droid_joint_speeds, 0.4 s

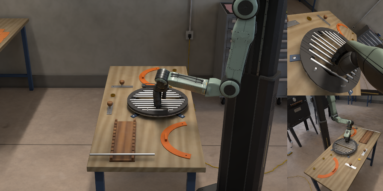R joints 67 -1 100 -35 -88 74, 138 -433 53, 1 0 -100, -80 -60 -1, 10, tips 20 42 147, 30 71 150, 8 71 149, -13 51 67. Torso joints 803. Base. Camera 1795 726 1140, -71 -54 -45, -60 80 0

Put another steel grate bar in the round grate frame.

[0.00, 0.00, 0.02, 0.00, -0.01, -0.01, 0.83, 0.000, -0.006, 0.001, -0.001, 0.003, -0.001, 0.000, 0.003, 0.000, 0.000, 0.000, 0.000, 0.000, 0.000, 0.000, 0.000]
